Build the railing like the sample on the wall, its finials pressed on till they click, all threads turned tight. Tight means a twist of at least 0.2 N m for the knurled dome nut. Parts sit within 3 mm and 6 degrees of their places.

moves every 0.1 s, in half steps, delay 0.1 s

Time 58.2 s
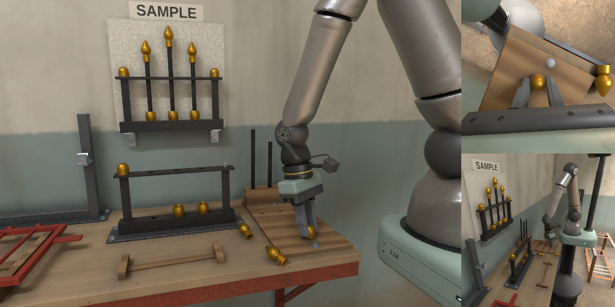C511 R544575388516597482427500432026e567437374

R483430510501478502500
R463426520501470502500
R445430528503466501500
R434436533503462501500
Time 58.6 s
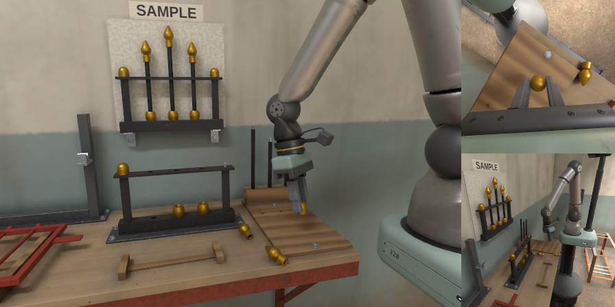C511 R536559393518597487443500418026e577433371

R435440535501458502500
R433442536501458502500
R430442535501458502500
R428444536500456500500
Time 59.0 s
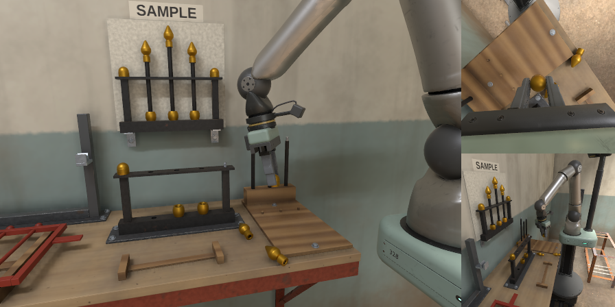C511 R521546400520598494472500404026e574434372

R429446537501456497500
R429448537501458497500
R429450537499462498500
R429462537499466498500
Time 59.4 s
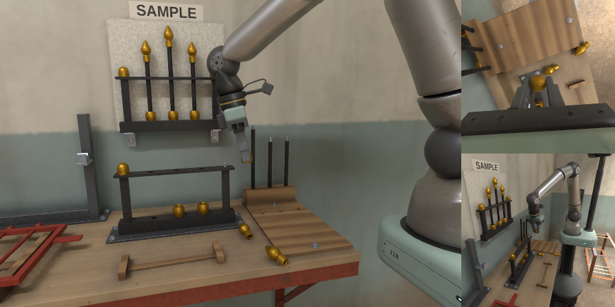C511 R505534409523597500504500400026e566438374

R436478532501470497500
R458508519502478499500
R486530509500486500500
R499524503500492500500
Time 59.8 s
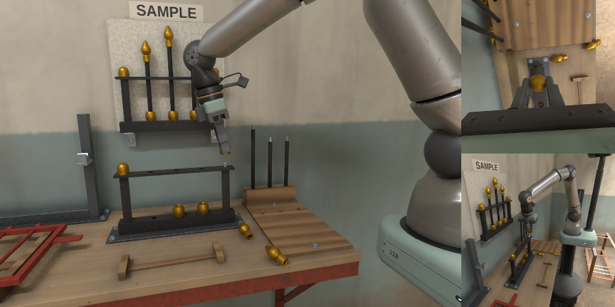C511 R496534414524597505522499402026e558442376

hold
R499500498
hold
R500502500
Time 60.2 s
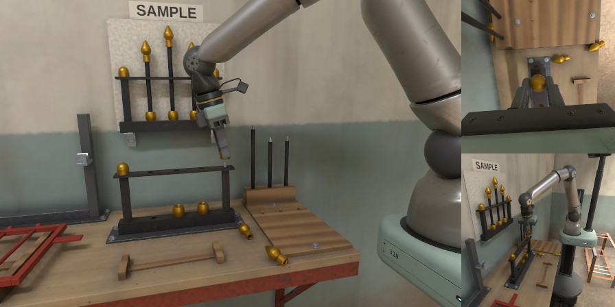C511 R496536414524597505523500403026e557442376

R502508499
R502514499500498500500
R502514499
R500512500
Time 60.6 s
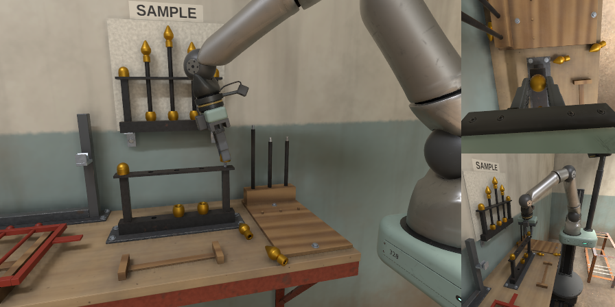C511 R496538414524597505524500403026e557443376

R500510500
R501508502
R500508500
R500508500
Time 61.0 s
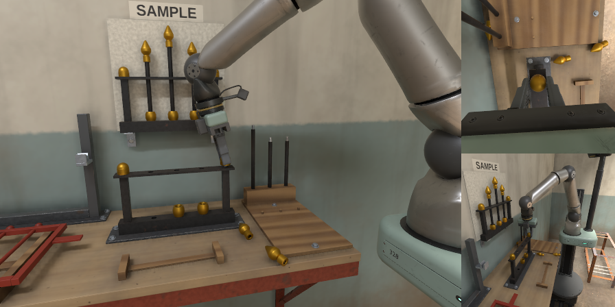C511 R496540414524597505524500403026e556443377

hold
hold
R500500500
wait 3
R500500500500500500511
hold
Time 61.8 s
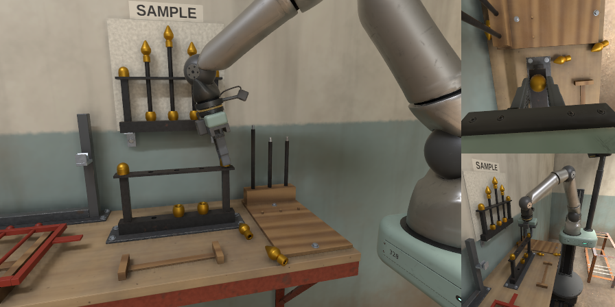C511 R496540414524597505524500403029e556443377

hold
hold
R500500500500500504500
R500502500496500515500
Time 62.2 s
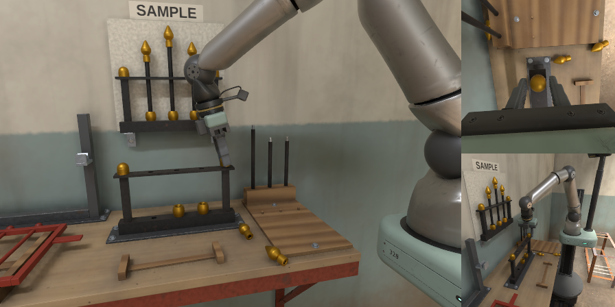C511 R496540414522597505524500403037e556443377

R501502502493500523500
R500500500494500525500
R500500500496500520500
R500500500496500515500
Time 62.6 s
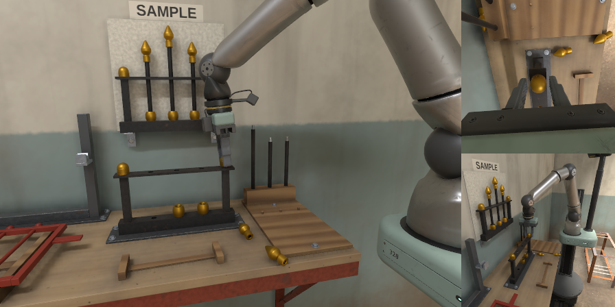C511 R496541414506600501524500403037e564439377

R500500500497500512500
hold
hold
R498502501500500500463
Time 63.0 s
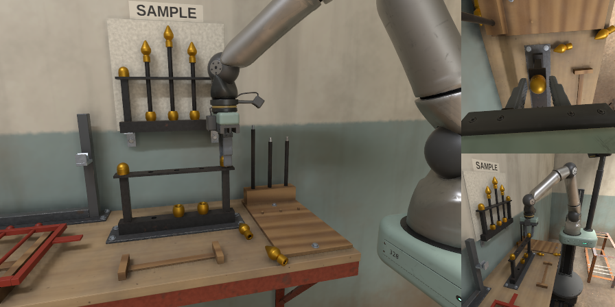C511 R496541414500600500524500403037e566438377

hold
R500500500
hold
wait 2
R500500500500506500500
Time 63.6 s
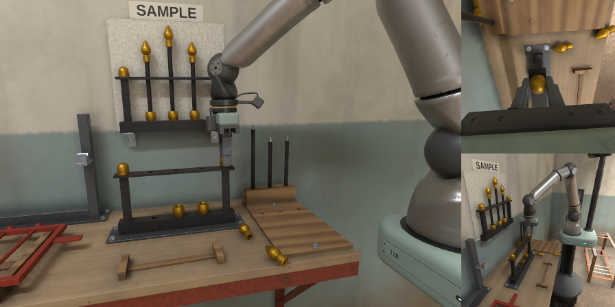C511 R496541414500600500524500403026e566438377

R500500500500518500500
R500500500500554500500
R500500500500590500500
R500500500500606500500
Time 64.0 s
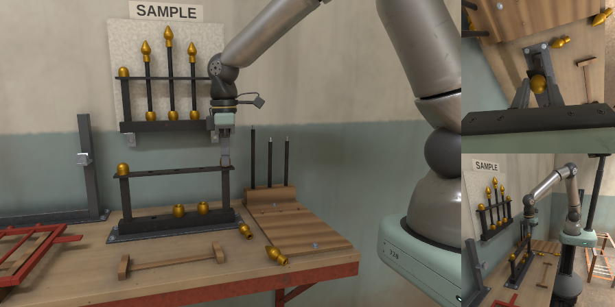C511 R496541414500600500484500401026e565438376

R500500500500608500500
R500500500500608500500
R500500500500608500500
R500500500500608500500
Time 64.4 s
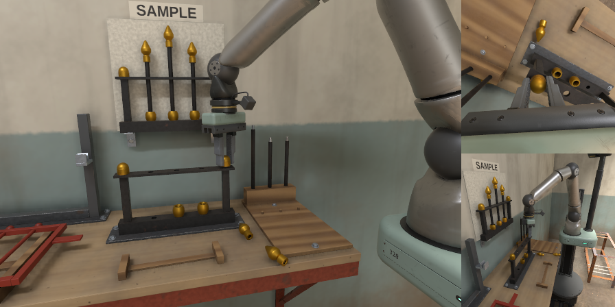C511 R496541413500600500416500445026e563439372

R501500502500608500500
R501500502501608502500
R501500502500608500500
R501500502500608500500
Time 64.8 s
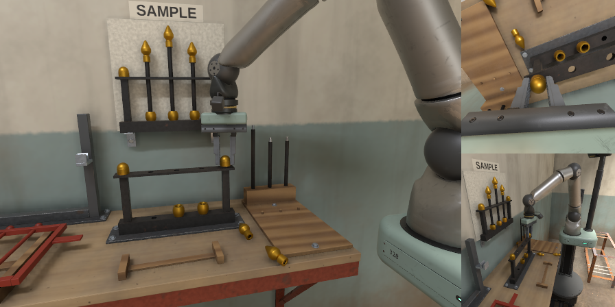C511 R496541413500600500403500525026e561439368

R501500502500608500500
R501500502500608500500
R501500502502608499500
R501500502502608499500
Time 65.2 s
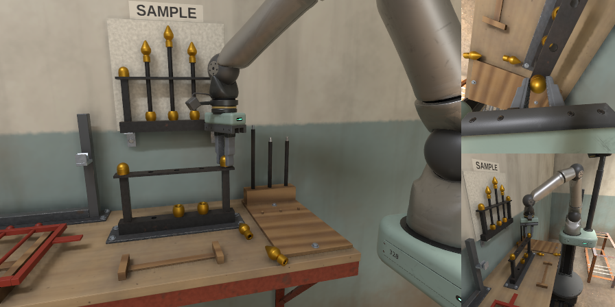C511 R496541413500600500453500588026e559441363

R501500502500608500500
R503500501500608500500
R503500501502600499510
R503500501502554499509
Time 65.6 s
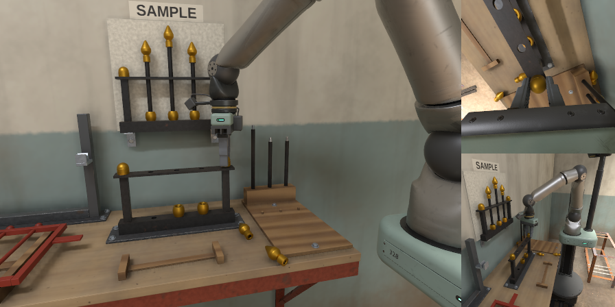C511 R496541414500600500531500595031e555443357

R502500499500500500500
R500500500500446500500
R500500500500408500500
R500500500500394500500
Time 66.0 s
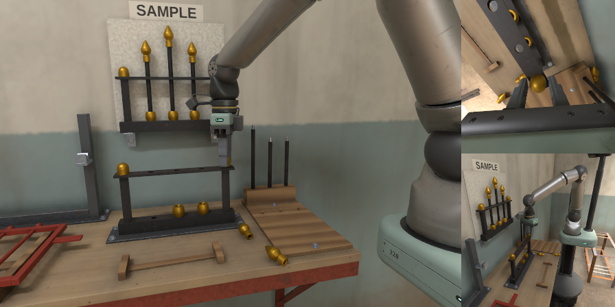C511 R496541414500600500499500600035e557442360

R500500500500392500500
R500500500500392500500
R500500500500392500500
R500500500500392500500
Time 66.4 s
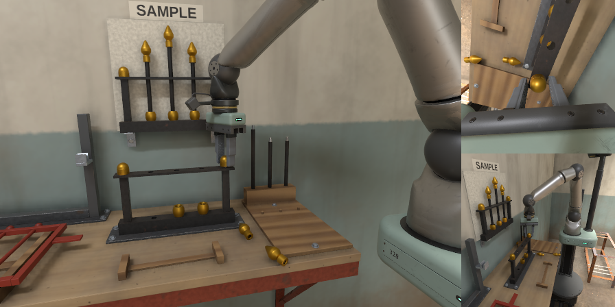C511 R496541414499600500426500567035e560440366

R500500500500392500500
R500500500500392500500
R499500498500392500500
R500500500500392500500
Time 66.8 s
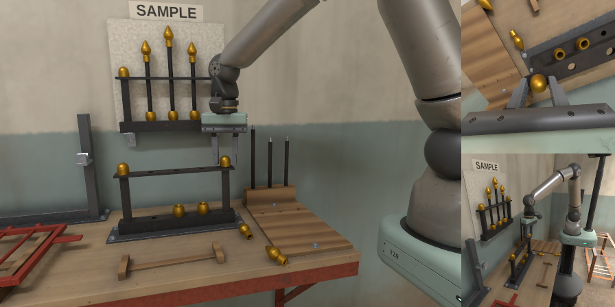C511 R496541414499600500401499490035e563439370

R500500500500392500500
R500500500500392500500
R500500500500392500500
R500500500500392500500
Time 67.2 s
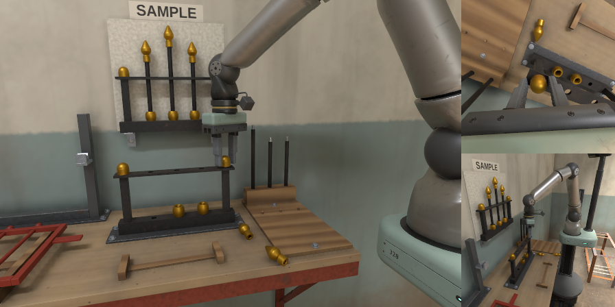C511 R496541414500600499440499420035e565438374

R500500500500392500500
R500500500500392500500
R500500500502392499500
R500500500500392500500
